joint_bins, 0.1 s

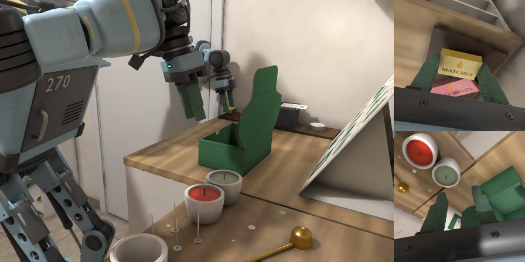R joints 111 40 -76 109 79 -94 26, 522 -163 1029, 27 5 -96, -64 76 -14, 36. L joints 92 79 -77 95 85 -68 3, 497 505 892, 24 -6 -97, 22 97 -1, 55. Torso joints 432. Base. Camera 678 -758 1185, -24 92 -30, 97 25 1

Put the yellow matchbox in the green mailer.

128 128 128 128 128 128 128 84 133 131 133 132 130 118 129 114 128 128 128 128
